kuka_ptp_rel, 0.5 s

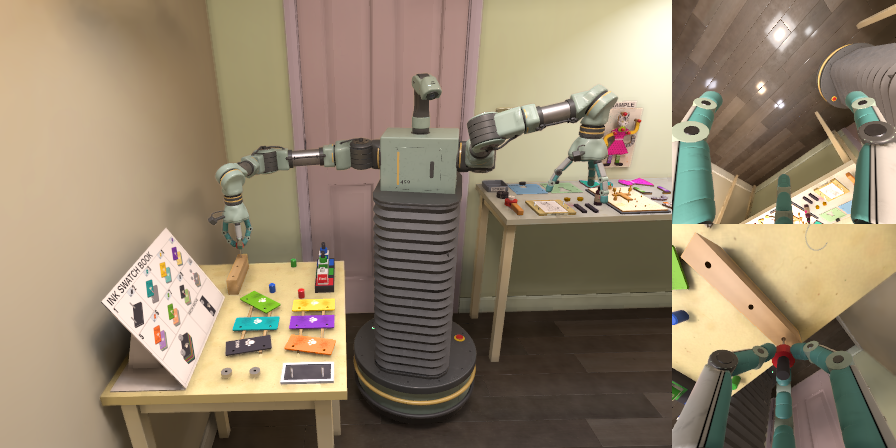R joints 80 79 -75 84 -131 116 -65, 421 -577 108, 0 0 -100, -85 -53 0, 19, tips 0 -18 146, 15 8 146, -15 8 146. L joints 115 -6 75 98 16 129 126, 361 476 336, 0 0 -100, 0 -100 0, 142, tips 0 82 147, 71 -41 147, -71 -41 147. Torso joints 312. Base. Camera 1708 129 777, -89 -25 -39, -25 97 -4

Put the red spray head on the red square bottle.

R: PTP_REL {A1 8.90, A2 -3.99, A3 -5.26, A4 10.42, A5 0.41, A6 5.21, A7 -34.32}
R: GRIP(3.9)
R: SET_thumb({thumb_x 0.0, thumb_y 1.1, thumb_z -0.4})
R: SET_index({index_x -0.9, index_y -0.3, index_z -0.5})
L: PTP_REL {A1 -0.15, A2 -0.03, A3 0.00, A4 0.09, A5 0.14, A6 -0.03, A7 0.00}
SET_torso({t1 0.9})
